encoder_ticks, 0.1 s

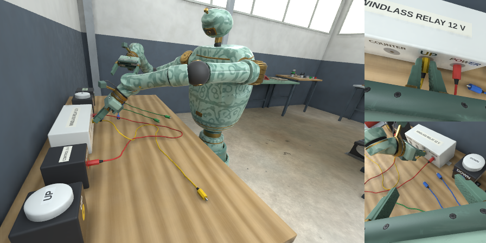R joints 47 55 -15 121 -126 85 -27, 531 -232 213, 58 58 -57, 71 -71 1, 110. L joints 100 -1 -111 57 -135 55 53, 713 -34 60, 68 -13 -72, -20 -98 0, 14. Torso joints 279. Base. Camera 820 693 369, -56 -72 -40, -81 58 10
2587,2670,1875,3423,616,3013,1744,110,3187,2037,790,2698,510,2674,2647,14,279,0,0,2048

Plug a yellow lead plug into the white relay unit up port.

2586,2670,1876,3424,616,3012,1745,110,3190,2045,791,2713,510,2676,2649,0,279,0,0,2048
